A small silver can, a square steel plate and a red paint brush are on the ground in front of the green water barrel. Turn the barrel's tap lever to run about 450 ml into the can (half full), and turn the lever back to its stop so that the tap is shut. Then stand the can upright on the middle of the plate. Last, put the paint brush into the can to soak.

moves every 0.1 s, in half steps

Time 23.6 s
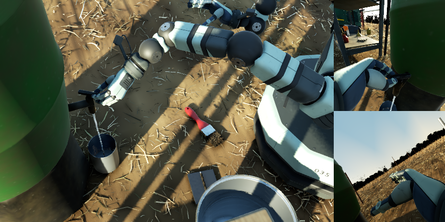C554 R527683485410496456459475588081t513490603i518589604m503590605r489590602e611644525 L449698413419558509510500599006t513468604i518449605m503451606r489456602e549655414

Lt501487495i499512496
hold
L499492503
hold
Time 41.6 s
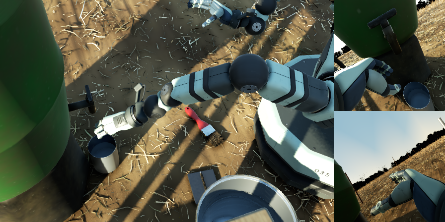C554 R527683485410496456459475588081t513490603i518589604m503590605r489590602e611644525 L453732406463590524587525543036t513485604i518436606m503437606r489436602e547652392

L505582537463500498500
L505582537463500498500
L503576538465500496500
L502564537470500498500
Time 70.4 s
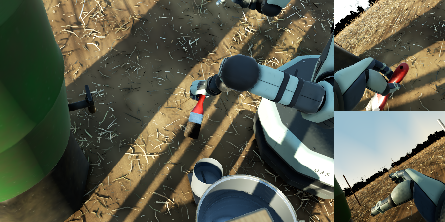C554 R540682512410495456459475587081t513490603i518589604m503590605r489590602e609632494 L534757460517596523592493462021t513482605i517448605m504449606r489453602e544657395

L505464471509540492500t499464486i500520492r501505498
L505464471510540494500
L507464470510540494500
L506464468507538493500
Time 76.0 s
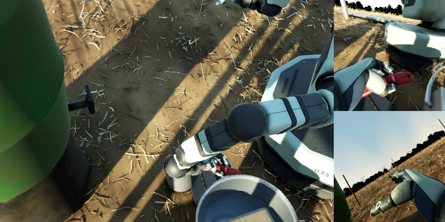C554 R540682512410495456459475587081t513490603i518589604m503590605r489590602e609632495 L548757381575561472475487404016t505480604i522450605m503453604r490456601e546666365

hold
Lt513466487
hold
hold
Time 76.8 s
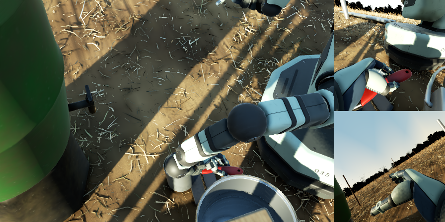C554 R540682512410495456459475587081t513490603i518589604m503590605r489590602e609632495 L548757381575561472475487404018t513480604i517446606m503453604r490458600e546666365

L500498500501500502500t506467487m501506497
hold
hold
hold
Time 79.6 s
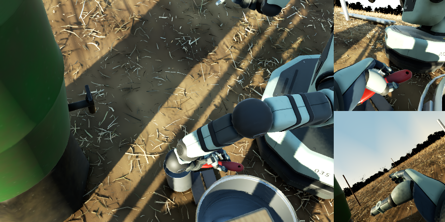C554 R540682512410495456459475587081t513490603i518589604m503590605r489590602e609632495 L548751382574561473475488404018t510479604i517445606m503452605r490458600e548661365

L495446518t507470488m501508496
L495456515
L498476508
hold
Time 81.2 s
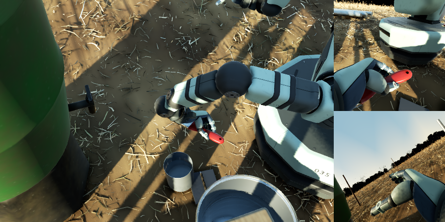C554 R540682512410495456459475587081t513490603i518589604m503590605r489590602e609631495 L538755416549567444439481423018t511479604i517445606m503452605r490458600e542664397

L481574574499532510500
L484584560499528510500
L489592550498524508500
L492592536500520507500i500527488
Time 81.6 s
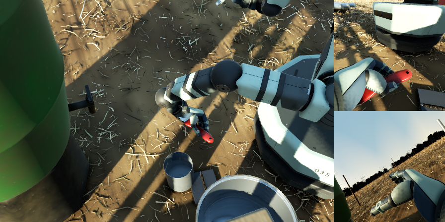C554 R540682512410495456459475587081t513490603i518589604m503590605r489590602e609631495 L534774428533569436426477437018t511479604i517445606m503452605r490458600e542681415

L495582522502514506500
L496564512500508504500
L499546506499504503500
L498538501t506473490i501525489m501507496r500499501
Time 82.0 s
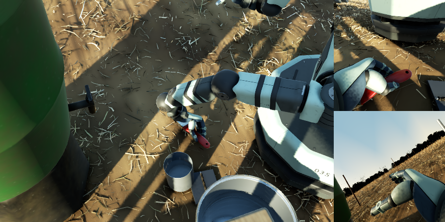C554 R540682512410495456459475587081t513490603i518589604m503590605r489590602e609631495 L533787430528570434423475441018t511479604i516445606m503452605r490458600e545697420

L498534501t504479494i501521492m501505497
L500532500t504477493i501522491
L500526500t503474491i500524490m501506497
L500516500t506470489i497526488m501507496r500501500
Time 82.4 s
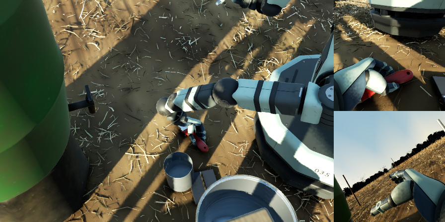C554 R540682512410495456459475587081t513490603i518589604m503590605r489590602e609631495 L533793430528570434423475441018t509479604i521447606m503452605r490457601e547706420

L500504500t507469488i496527487m501508496r500502499
Lt508469488
Li497526487
Lt506476492i498520491m500506497
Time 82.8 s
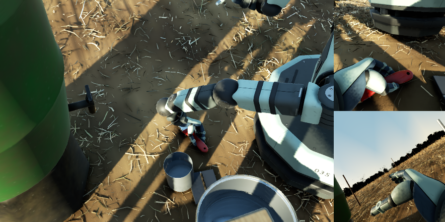C554 R540682512410495456459475587081t513490603i518589604m503590605r489590602e609631495 L533793430528570434423475441018t510480604i519447606m504452605r490458600e547707420

Lt502491498i499507498m500502499r500500501
Lt499500500i499499500m500499500r500499500
Lt500501500r500499500
Li499499500m500499500r500498500
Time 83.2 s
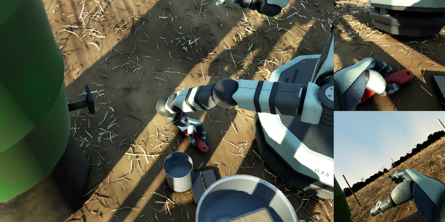C554 R540682512410495456459475587081t513490603i518589604m503590605r489590602e609631495 L533793430528570434423475441022t509482605i519445606m504451605r490458600e547707420

Li500499500m500499500r500498500
Lt501502500i500498500m500496500r500496500
Lt502505499i500494499m500490499r500493500
Lt502507500i499490499m500488499r499482501
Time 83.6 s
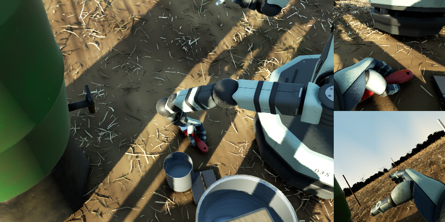C554 R540682512410495456459475587081t513490603i518589604m503590605r489590602e609631495 L533793430528570434423475441029t510484604i519441605m504444605r490454600e547707420

Lt502504500i499493500m500485499r500482502
L502500499t502500500i499497500m500493500r500482502
Lm500498500r500483502
L504500500t501498500m500502501r499481501
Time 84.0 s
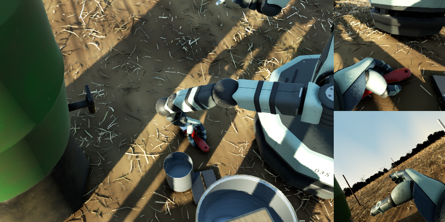C554 R540682512410495456459475587081t513490603i518589604m503590605r489590602e609631495 L533793430528570434423475441039t512486604i518435605m504435605r491444600e547707420

L506484501r498481501
L506464501r498482501
L502438499r498489501
L498418497500502500500r500505501
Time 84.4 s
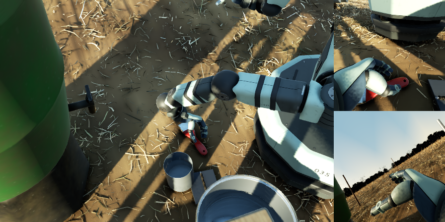C554 R540682512410495456459475587081t513490603i518589604m503590605r489590602e609631495 L533786430528570434423475441037t512485604i518436605m504436605r489425601e545697420

L494408490501506497500r500510501
L490408480500512496500r501511501
L481408467497518492500
L475410457498524489500
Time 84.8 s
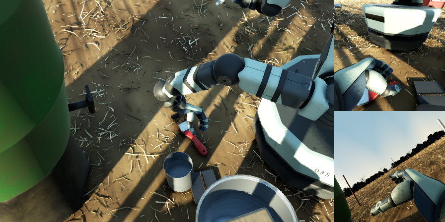C554 R540682512410495456459475587081t513490603i518589604m503590605r489590602e609631495 L531767426524569432418477448037t512485604i518436605m504436605r489435602e544680420

L466418443498528489500e510458512
L463434434498530489500
L462460432498528489500
L463486434496526490500
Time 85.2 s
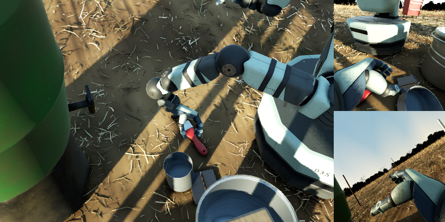C554 R540682512410495456459475587081t513490603i518589604m503590605r489590602e609632494 L522754412515567427407483466037t512485604i518436605m504436605r490436602e546673421

L471504450497520492500
L481508467498512497500
L491506482
L497502495500502500500
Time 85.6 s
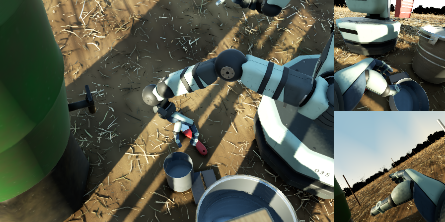C554 R540682512410495456459475587081t513490603i518589604m503590605r489590602e609632494 L518755404510565425404486476037t512485604i518436605m504436605r490436602e545677421

L500500500
hold
L502500496
L506506484
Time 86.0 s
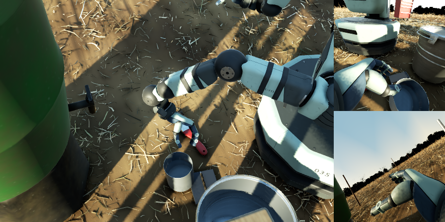C554 R540682512410495456459475587081t513490603i518589604m503590605r489590602e609632494 L518755404510566425404487476037t512485604i518436605m504436605r490436602e545678421

L511518469
L517534456
L519544452t500499500i500502500m500502500r500502500
L516550466t500496500i500504500m500504500r500504500
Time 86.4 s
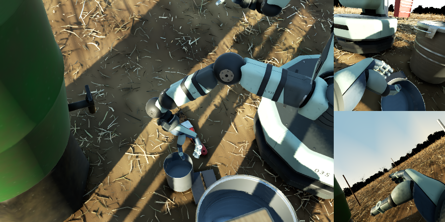C554 R540682512410495456459475587081t513490603i518589604m503590605r489590602e609632494 L521763395510565425404487476035t512485604i518437605m504437605r490437602e544679420

L512548485t501493499m500503499
L508542497t500500501i500501500m500501500r500501500
L506532501t500499500i500501500m500501500r500501500
L503516501t500491498i499506499m500503499
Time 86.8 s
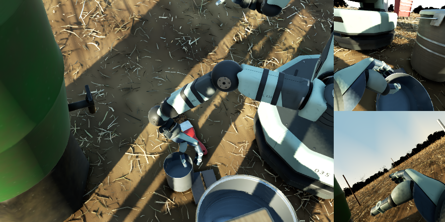C554 R540682512410495456459475587081t513490603i518589604m503590605r489590602e609632494 L523771394510566425404487476030t513482604i518440605m504440605r490440602e543686419

Lt500499500i500501500m500501500
L500498500t500494499i500503500m500502500
Lt500504501i500498501m500499501
Lt500501500i500501500m500501500r500502500
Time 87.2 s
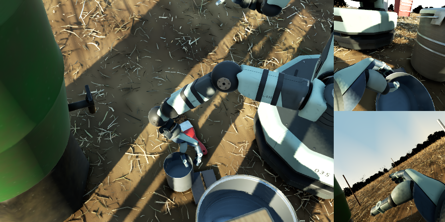C554 R540682512410495456459475587081t513490603i518589604m503590605r489590602e609632494 L523771394510566425404487476024t513478604i518442605m504441605r490440602e543686419

Lt500498501i500504500m500504500r500506500
Li500505500m500505500
Li500505500m500505500r500506500
Lt500496500i500505500m500505500r500506500
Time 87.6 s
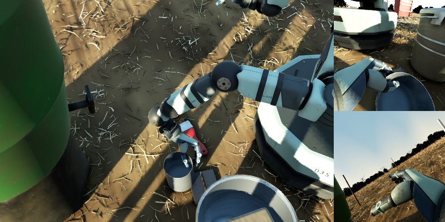C554 R540682512410495456459475587081t513490603i518589604m503590605r489590602e609632494 L523771394510566425404487476017t513476605i518447605m504446605r490447602e543686419

Lt500495500i500505500m500505500r500506500
Lt500495500i500505500m500505500r500506500
Lt500495500i500505500m500505500r500506500
Lt500495500i500506500m500505500r500501499
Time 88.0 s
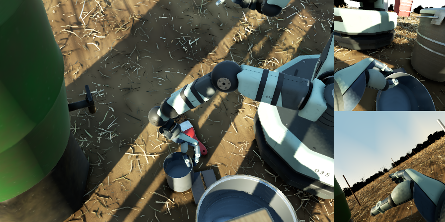C554 R540682512410495456459475587081t513490603i518589604m503590605r489590602e609632494 L523771394510566425404487476005t513470605i518453606m504452606r489452603e543686419

Lt500495500i500506500m500505500r500500499
Lm500500499
Lt501487495i499507497m500504498r500502499
Lt503474487i499513493m500508495r500504499
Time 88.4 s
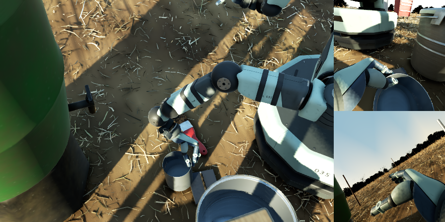C554 R540682512410495456459475587081t513490603i518589604m503590605r489590602e609632494 L522771394510566425404487476000t513468605i517458605m504453605r489452602e543686419

L503494501499500503500t505465479i498518489m500511495r501505498
L503490501499500506500t504473486i498514492m500508496r501503499
L503482501498500508500i496512493r501503499
L503478501498500511500t506471484i498514493m502510495r500504498
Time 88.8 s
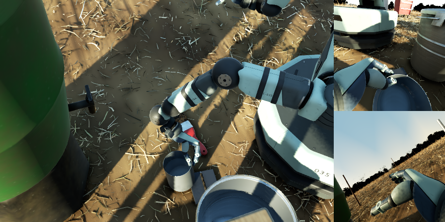C554 R540682512410495456459475587081t513490603i518589604m503590605r489590602e609632494 L523770394508566425404483476000t510467604i517459604m502453606r490451603e544684420

L504474502496500512500t508468481i499515492m502512494r500506498
L504470502497500514500r501507497
L504474502498500511500i500516491
L502480503499500510500t509469481m499511494
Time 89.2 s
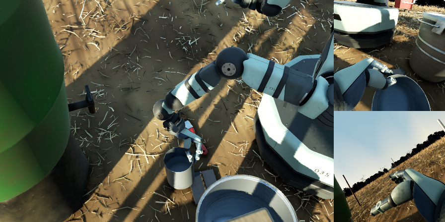C554 R540682512410495456459475587081t513490603i518589604m503590605r489590602e609632494 L523766395503565424406476476000t510466604i517458604m505454605r490450602e546676423

L501490502
L500492500
Lt510468481i499514492r500507497
hold
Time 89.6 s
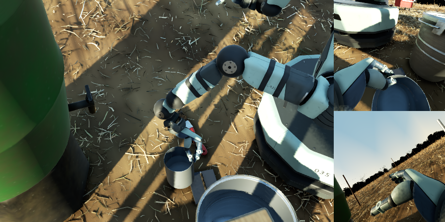C554 R540682512410495456459475587081t513490603i518589604m503590605r489590602e609632494 L523765395502565424406475476000t510467604i517459604m504454605r490451602e546675423

L503496501
L512496500499496503500
L524496497500492504500
L538498493502488506500
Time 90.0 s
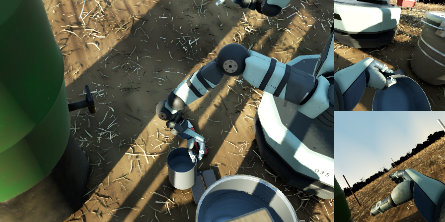C554 R540682512410495456459475587081t513490603i518589604m503590605r489590602e609632494 L526765394503565424407474474000t510467604i518459604m504454605r489451602e546673423

L550498489502484506500t511468480i498513493
L559498489502482506500
L565498487502480506500
L562498489502480506500
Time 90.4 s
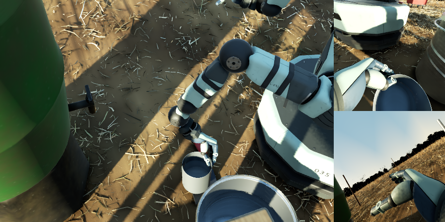C554 R540682512410495456459475587081t513490603i518589604m503590605r489590602e609632494 L540765391512567426413471460000t511466604i519459604m504453605r489451602e547667420

L553498490502482506500e496476472
L540498491500486504500
L527496495500492504500
L513496499t511468481
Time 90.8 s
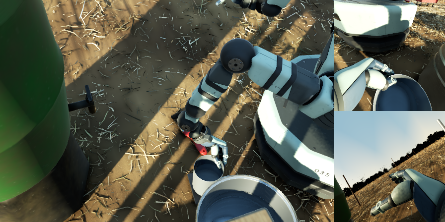C554 R540682512410495456459475587081t513490603i518589604m503590605r489590602e609632494 L547766390516568428417470453000t511466604i519459604m504453605r489451602e546662415

hold
hold
hold
L499504503
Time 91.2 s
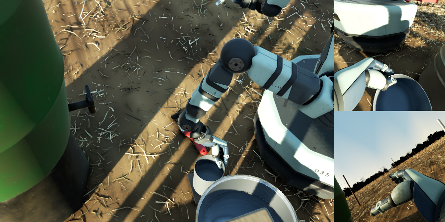C554 R540682512410495456459475587081t513490603i518589604m503590605r489590602e609632494 L548766390516568428417470453000t511466604i519459604m504453605r489451602e546662415

L500510504t512468480m500512493r501507497
L502514503
L502512503
L501512502
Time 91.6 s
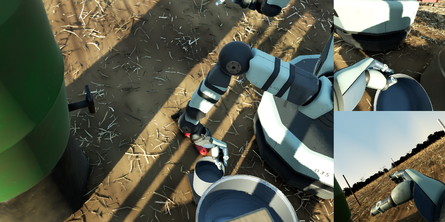C554 R540682512410495456459475587081t513490603i518589604m503590605r489590602e609632494 L548769390516568428417470453000t512466604i519458604m505453605r489452602e546665416

L501510502
hold
hold
L498496501
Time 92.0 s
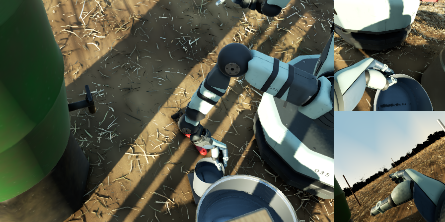C554 R540682512410495456459475587081t513490603i518589604m503590605r489590602e609632494 L548771390516568428417470453000t512466604i519458604m505453605r489452602e545666416

hold
L500498500500498500500t510475487i498510495m499509495r501505498
Lt504491497i499504499m500503499r500502499
Lt500501500i500499500m501500500r500499500
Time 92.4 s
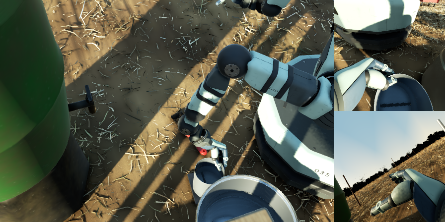C554 R540682512410495456459475587081t513490603i518589604m503590605r489590602e609632494 L548771390518568429418471452000t512467604i519458604m504453605r490452602e545667415

Lm501499500
Lr500499500
Lt500500499i500500499m500499500r500499500
Lt500503500i500498500m500497500r500497500
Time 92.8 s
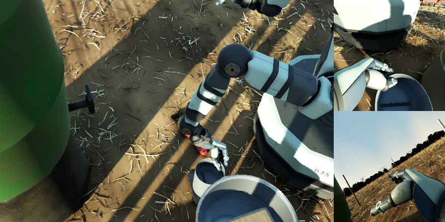C554 R540682512410495456459475587081t513490603i518589604m503590605r489590602e609632494 L548771390517568428418470452003t512469604i519455604m505451606r489450602e545666415

Lt500508500i500492500m500493500r500493500
Lt500508500i499488500m499492499r500492500
Lt501506501i499491501m499495500r500495500
Lm499499500
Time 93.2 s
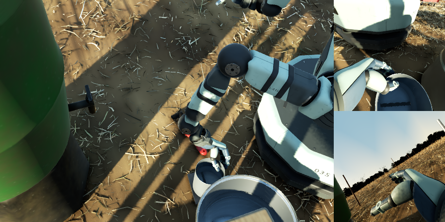C554 R540682512410495456459475587081t513490603i518589604m503590605r489590602e609632494 L548771390517568428418470452019t512476604i519446605m505444605r489443602e545666415

Lr500501500
L500496500t500502500i499499500m499499500r500500501
L499482503t500505500i499495500m499495500r500496500
L500462507t500508500i499492500m499492500r500493500
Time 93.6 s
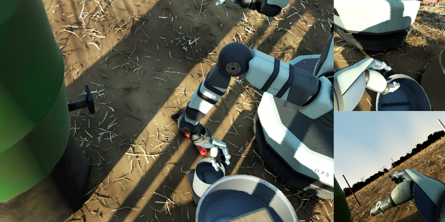C554 R540682512410495456459475587081t513490603i518589604m503590605r489590602e609632494 L548770390517568428418470452023t513478605i518443605m504443605r489442602e545665415

L500440514t500510500i500489500m500490500r500490500
L496430524506502501500t500509500m500492500r500492500
L486444542515502502500
L480466558527502502500
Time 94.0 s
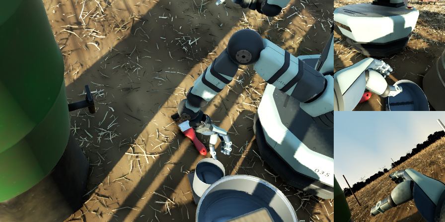C554 R540682512410495456459475587081t513490603i518589604m503590605r489590602e609632494 L546758396516571432417471451043t513489605i518433606m503433605r489432602e550654415

L477488564533504503500
L474502564535504504500
L477516557535504504500
L479524553535502504500
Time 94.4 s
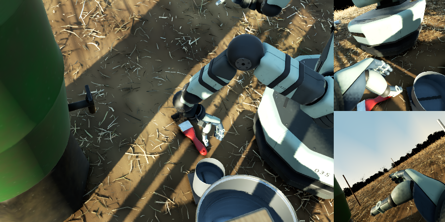C554 R540682512410495456459475587081t513490603i518589604m503590605r489590602e609632494 L541759411512588454416484448045t512490605i518432605m503432605r489432602e549653409

L482534550535502504500
L482544547535504504500
L484554541537504505500
L483560537537504505500
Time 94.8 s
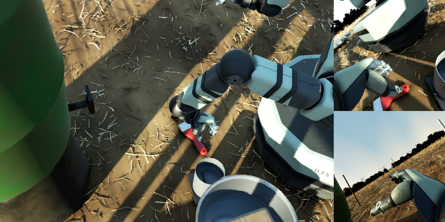C554 R540682512410495456459475587081t513490603i518589604m503590605r489590602e609632494 L537769422509597478415496447045t512490605i518432605m503432605r489432602e544661404

L487564532533504503500
L490562525528502503500
L493548519521502503500
L496530512515502502500
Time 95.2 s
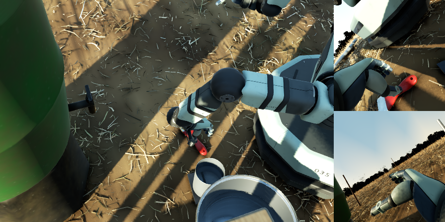C554 R540682512410495456459475587081t513490603i518589604m503590605r489590602e609632494 L535781427507600496414504449045t512490605i518432605m503432605r489432602e540673400

L497516507
hold
hold
hold
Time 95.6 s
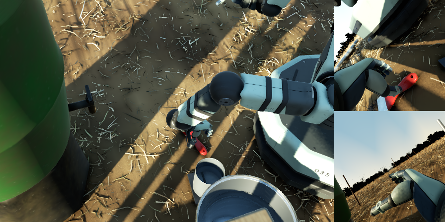C554 R540682512410495456459475587081t513490603i518589604m503590605r489590602e609632494 L535782428507600498414505449045t512490605i518432605m503432605r489432602e539676399

L496512500
L490530504t500498500i500501500m500501500r500501500
L489544505500502500500
L490548504
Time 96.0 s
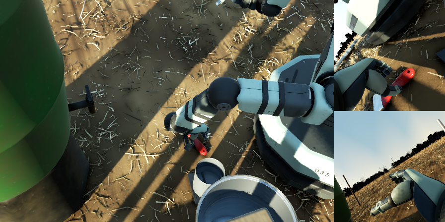C554 R540682512410495456459475587081t513490603i518589604m503590605r489590602e609632494 L533789429507600498414505450043t513488605i518433605m503433605r489432602e539682400

L494542502
L498534501
L500524500
L500518500
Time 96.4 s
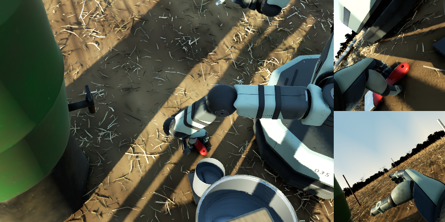C554 R540682512410495456459475587081t513490603i518589604m503590605r489590602e609632494 L532796429507600498414505450042t513487605i518433605m503433605r489432602e539690400

L500510500
R500500500 Lt499501500
Lt498502500
hold
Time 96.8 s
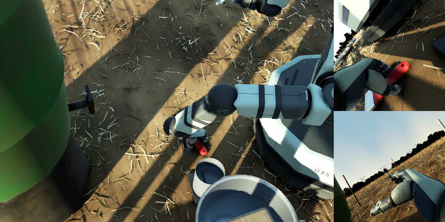C554 R540682512410495456459475587081t513490603i518589604m503590605r489590602e609632494 L532796429506600498414504450041t514487604i518433605m503433605r489432602e539691401

Lt498500500i500502500m500502500r500502500
L503506498t498498500m500501500r500503500
L502504499t499490499i500506499m500503499r500506500
Lt500479496i500511498m500506499r500506500
